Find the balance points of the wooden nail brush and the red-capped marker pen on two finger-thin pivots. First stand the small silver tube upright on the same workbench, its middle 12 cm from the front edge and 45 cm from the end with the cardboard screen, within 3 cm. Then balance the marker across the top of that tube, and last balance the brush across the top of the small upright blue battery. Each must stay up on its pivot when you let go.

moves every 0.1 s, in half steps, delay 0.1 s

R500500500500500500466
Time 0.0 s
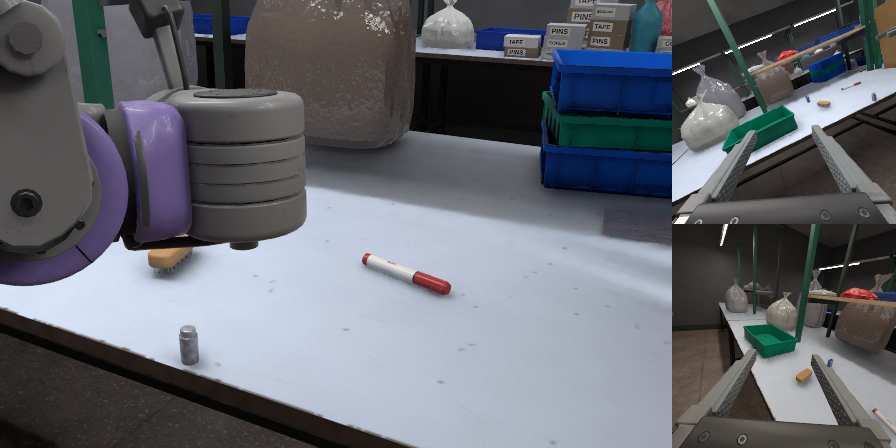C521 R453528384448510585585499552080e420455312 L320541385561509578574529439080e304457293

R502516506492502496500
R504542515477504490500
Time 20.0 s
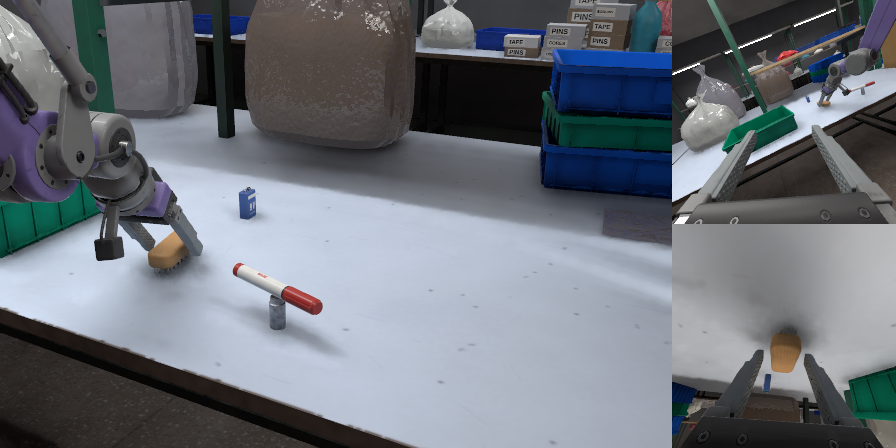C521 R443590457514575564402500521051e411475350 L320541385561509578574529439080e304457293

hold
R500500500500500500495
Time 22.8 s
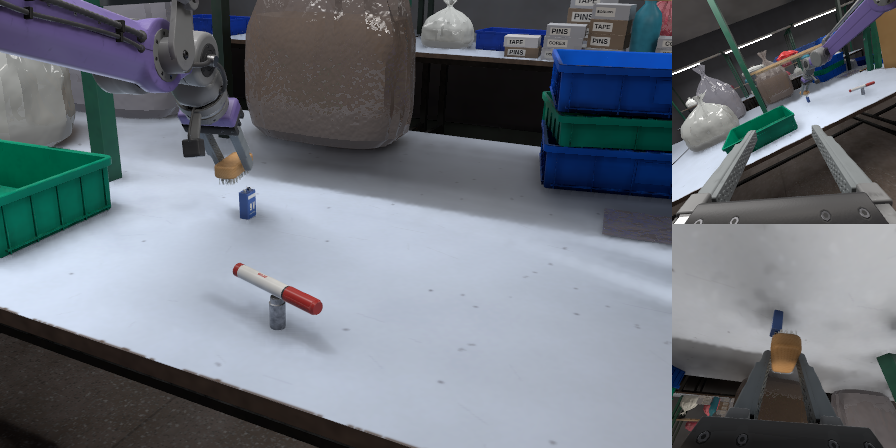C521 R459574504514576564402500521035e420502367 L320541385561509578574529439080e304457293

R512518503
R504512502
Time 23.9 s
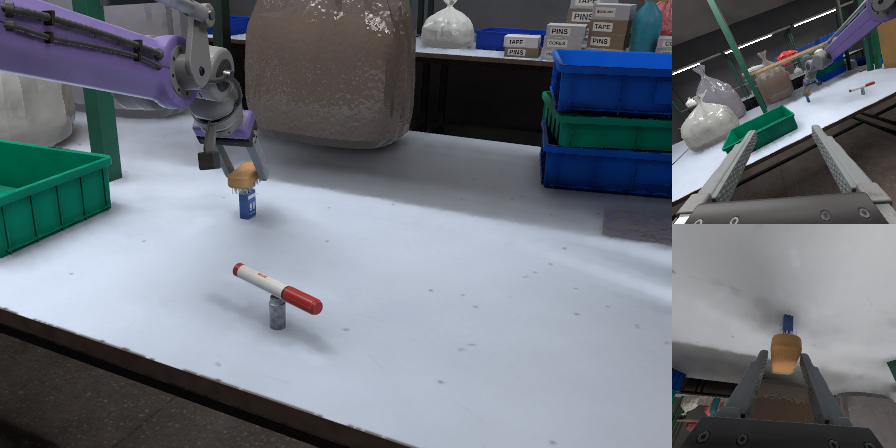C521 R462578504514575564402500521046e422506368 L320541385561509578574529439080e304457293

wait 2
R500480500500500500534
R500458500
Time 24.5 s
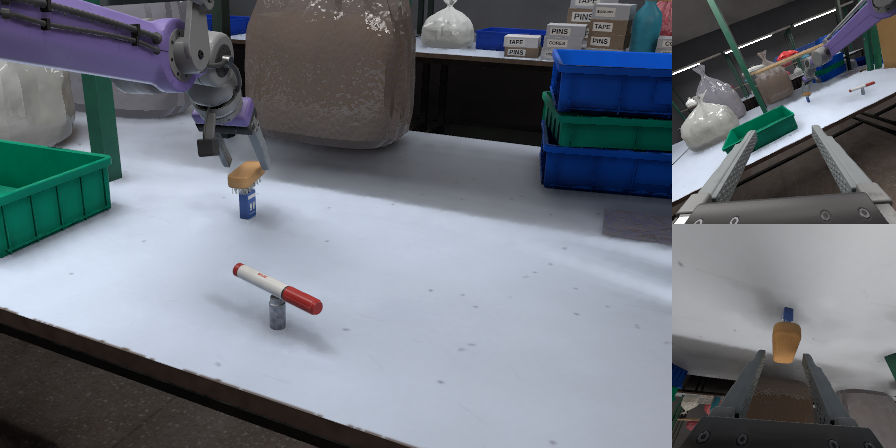C521 R462572504514575564402500521060e422504368 L320541385561509578574529439080e304457293

R493424478
R490430465
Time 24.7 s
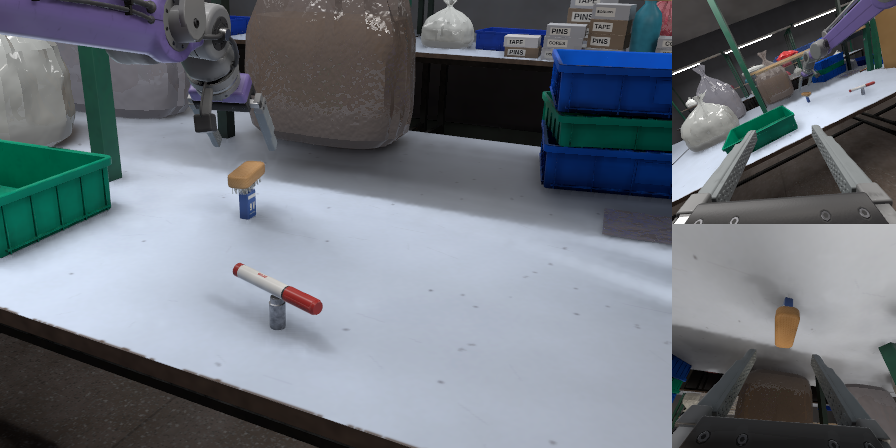C521 R462563503514576564402500521080e421500366 L320541385561509578574529439080e304457293

R489442460
R489452463
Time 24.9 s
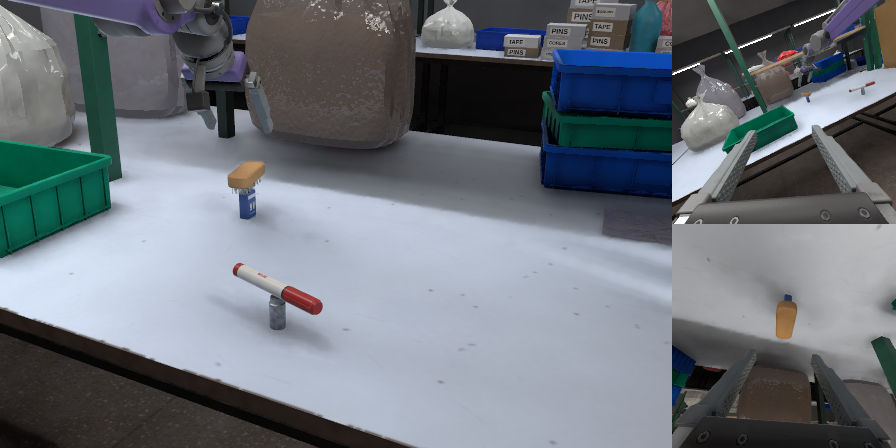C521 R461556498514575564402500521080e420492362 L320541385561509578574529439080e304457293

R491462472
R494472479
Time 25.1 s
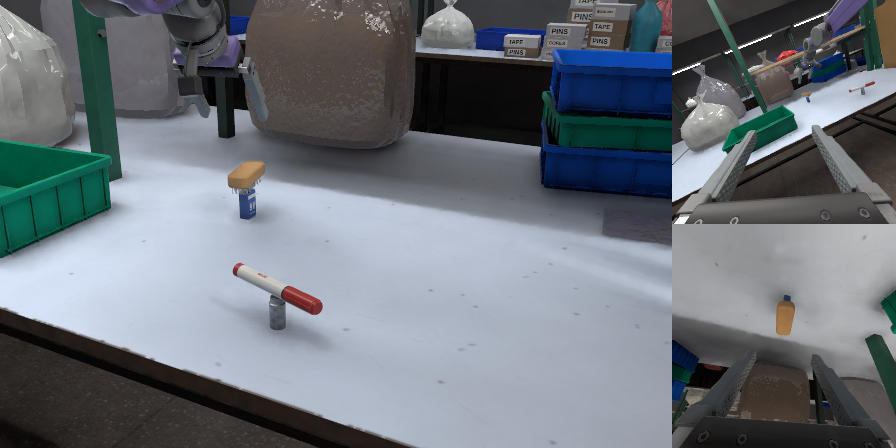C521 R459551494514575564402500521080e418486358 L320541385561509578574529439080e304457293

R496486488
hold
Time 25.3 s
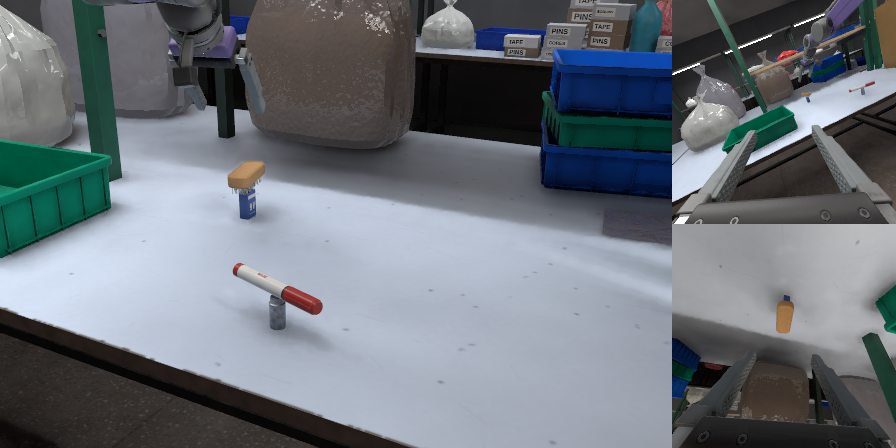C521 R459548492514575564402500521080e417483356 L320541385561509578574529439080e304457293

hold
hold
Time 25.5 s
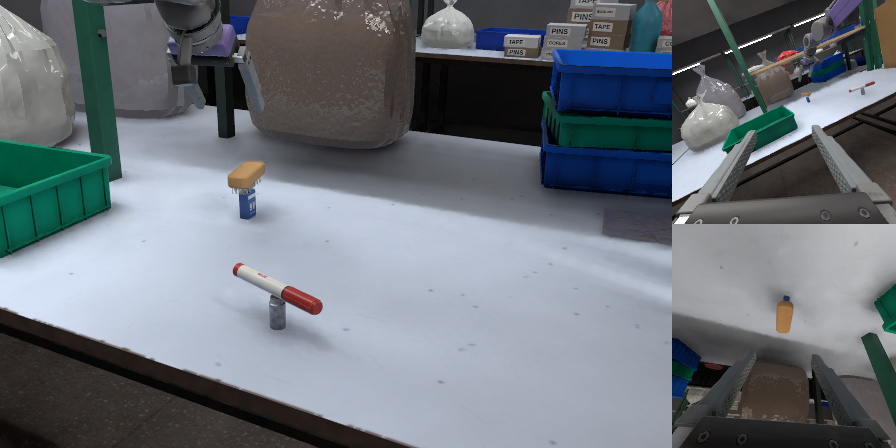C521 R459548492514575564402500521080e417482355 L320541385561509578574529439080e304457293

hold
hold
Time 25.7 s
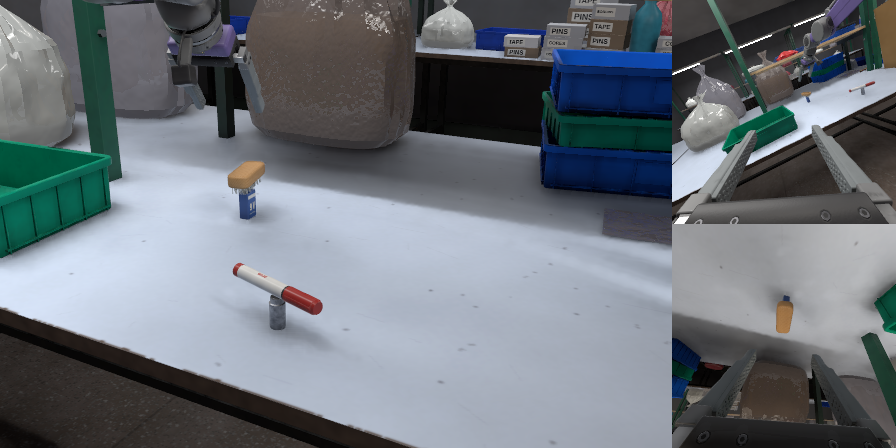C521 R459548492514575564402500521080e417482355 L320541385561509578574529439080e304457293

hold
hold
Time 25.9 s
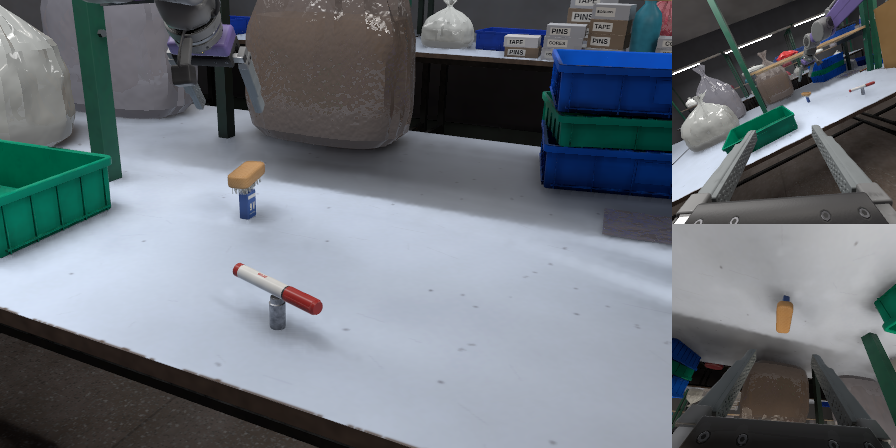C521 R459548492514575564402500521080e417482355 L320541385561509578574529439080e304457293

hold
hold
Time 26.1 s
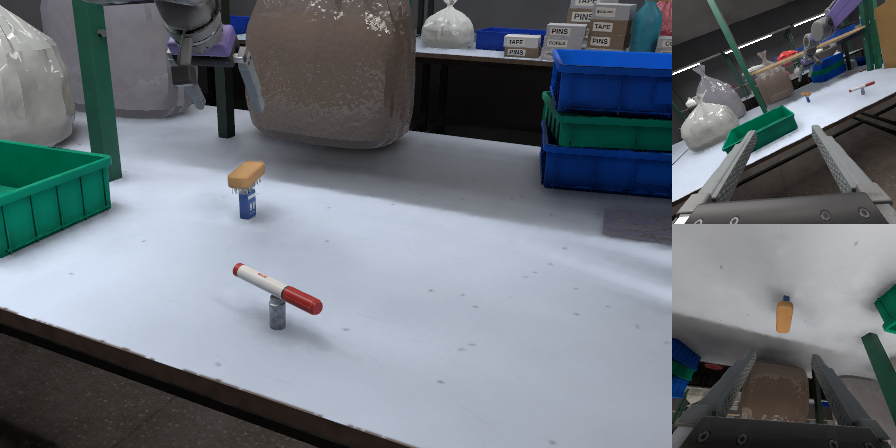C521 R459548492514575564402500521080e417482355 L320541385561509578574529439080e304457293

done
